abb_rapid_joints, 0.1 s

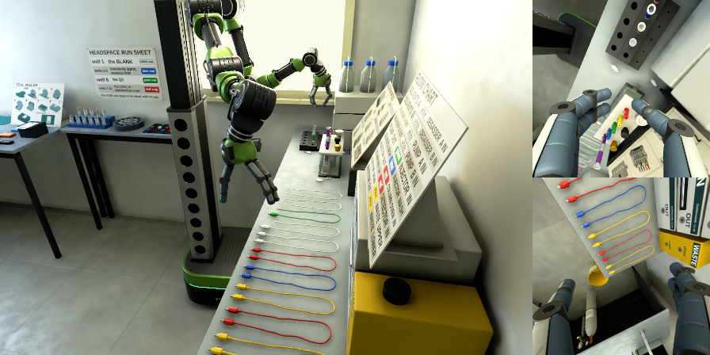R joints 65 58 40 -25 -108 -46, 341 -879 322, 17 -27 -95, 91 -33 26, 126, tips 0 -75 146, 12 74 147, -12 74 147. L joints -15 8 113 -18 -91 -148, 521 126 267, -7 -7 -100, 93 36 -9, 28, tips 0 23 146, 12 -22 147, -12 -22 147. Torso joints 825. Base. Camera 499 -1583 757, -13 87 -47, 99 13 -3
T_ROB_R: MoveAbsJ [65.3,57.5,39.9,-25.4,-107.9,-45.6], vmax, fine, tool0;
T_ROB_R: g_MoveTo 126.1;
T_ROB_R: Set_thumb [0.0,-74.8,145.6];
T_ROB_R: Set_index [11.5,73.6,146.7];
T_ROB_R: Set_middle [-11.5,73.6,146.7];
T_ROB_L: MoveAbsJ [-14.8,7.8,113.4,-18.3,-90.5,-148.1], vmax, fine, tool0;
T_ROB_L: g_MoveTo 27.7;
T_ROB_L: Set_thumb [0.0,23.0,145.7];
T_ROB_L: Set_index [11.5,-21.7,146.7];
T_ROB_L: Set_middle [-11.5,-21.9,146.9];
Set_torso [825.3];
Set_base [0.0,0.0,0.0];

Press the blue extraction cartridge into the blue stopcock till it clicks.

T_ROB_R: MoveAbsJ [65.2,57.6,39.7,-25.5,-107.8,-45.5], vmax, fine, tool0;
T_ROB_L: MoveAbsJ [-4.3,5.4,114.5,-15.7,-88.2,-153.1], vmax, fine, tool0;
T_ROB_L: g_MoveTo 27.8;
T_ROB_L: Set_thumb [0.0,23.0,145.6];
T_ROB_L: Set_index [11.5,-21.8,146.6];
T_ROB_L: Set_middle [-11.5,-21.5,147.0];
Set_base [-0.1,-0.1,0.0];
